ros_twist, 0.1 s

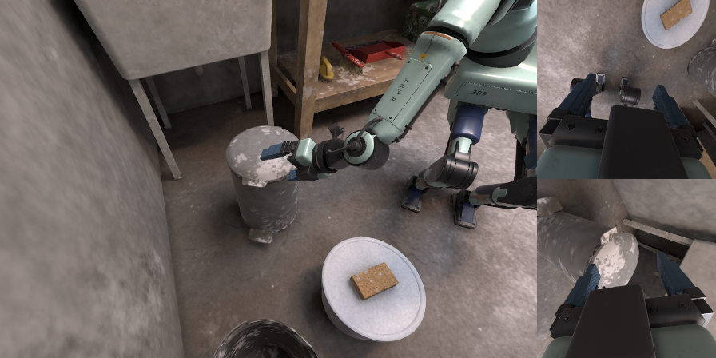R 418 -546 460, -8 -80 -59, 25 -59 76, 94. L 360 -54 599, 0 0 -100, 0 -100 0, 94. Camera 798 -385 919, -56 -29 -78, -41 91 -4

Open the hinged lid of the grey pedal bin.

right_twist: {linear: {x: 0.055, y: -0.090, z: -0.180}, angular: {x: -0.36, y: -0.07, z: 0.11}}
right_gripper: {position: 0.094}
left_twist: {linear: {x: 0.000, y: 0.000, z: 0.000}, angular: {x: 0.00, y: 0.00, z: 0.00}}
left_gripper: {position: 0.094}
